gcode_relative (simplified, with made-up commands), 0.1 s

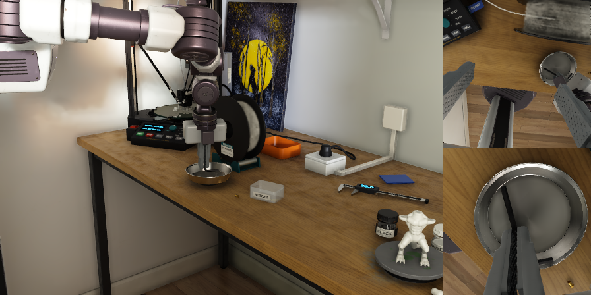R 491 43 790, -1 13 -99, 100 2 -1, 4. L 512 217 1048, 0 0 -100, 28 -96 0, 104. Camera 229 -1234 1252, 23 93 -29, 97 -24 0

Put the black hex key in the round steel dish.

T1 G91 G1 X-0.1 Y-0.2 Z-6.7 A0.0 B0.0 C0.0 S0.1
